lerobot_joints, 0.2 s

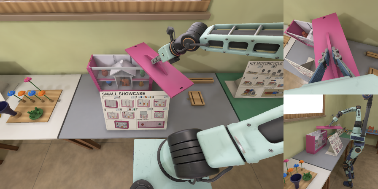R joints 83 50 100 131 112 -34 22, 504 49 386, 53 33 -78, 54 -84 1, 11. Torso joints 406. Base. Camera -9 134 810, 56 -1 -83, -1 -100 0
{"j1.pos": 82.9, "j2.pos": 49.7, "j3.pos": 99.8, "j4.pos": 130.9, "j5.pos": 112.2, "j6.pos": -33.7, "j7.pos": 22.4, "grip.pos": 8, "t1.pos": 406.0, "forward.pos": 0.0, "left.pos": 0.0, "turn_left.pos": 0.0}

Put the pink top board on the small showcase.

{"j1.pos": 76.7, "j2.pos": 54.6, "j3.pos": 99.0, "j4.pos": 128.6, "j5.pos": 113.3, "j6.pos": -35.9, "j7.pos": 14.8, "grip.pos": 0, "t1.pos": 406.7, "forward.pos": 0.0, "left.pos": 0.2, "turn_left.pos": 0.0}
